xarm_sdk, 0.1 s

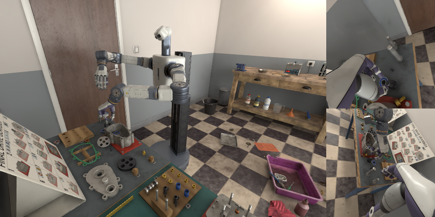R 540 33 1073, 0 0 -100, 27 96 0, 96, tips 15 -12 123, 21 106 124, 4 106 125, -13 107 122, -28 104 102. L 567 272 930, 0 0 -100, -77 64 0, 8, tips 15 -30 124, 16 -64 125, 6 -43 73, -10 -40 65, -21 -39 59. Base. Camera 621 1167 1379, -39 -82 -41, -91 42 1
right.set_servo_cartesian([539.6, 33.4, 1073.1, 180.0, -0.1, 164.4])
right.set_gripper_position(850)
right.move_thumb(15.0, -12.1, 123.1)
right.move_index(21.1, 105.7, 124.2)
right.move_middle(4.0, 106.4, 125.3)
right.move_ring(-12.5, 106.7, 121.6)
right.move_little(-28.1, 104.4, 102.2)
left.set_servo_cartesian([566.8, 272.2, 929.9, -179.9, 0.1, -130.0])
left.set_gripper_position(75)
left.move_thumb(15.2, -30.1, 123.8)
left.move_index(15.5, -63.7, 124.8)
left.move_middle(6.3, -43.4, 73.1)
left.move_ring(-9.6, -40.3, 65.2)
left.move_little(-21.0, -38.7, 58.8)
base.move(0.0, 0.0, 0.0)

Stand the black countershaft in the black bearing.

right.set_servo_cartesian([539.3, 33.2, 1072.7, 180.0, -0.1, 164.3])
right.move_thumb(14.9, -12.0, 123.1)
right.move_index(21.1, 105.6, 124.3)
right.move_ring(-12.6, 106.7, 121.6)
right.move_little(-28.2, 104.3, 102.2)
left.set_servo_cartesian([566.8, 272.1, 929.5, -180.0, 0.1, -130.1])
left.set_gripper_position(124)
left.move_thumb(15.3, -26.5, 124.8)
left.move_index(14.9, -67.6, 125.8)
left.move_middle(6.0, -43.4, 74.2)
left.move_ring(-9.7, -40.5, 66.3)
left.move_little(-21.0, -38.7, 60.2)
base.move(0.0, 0.1, 0.0)
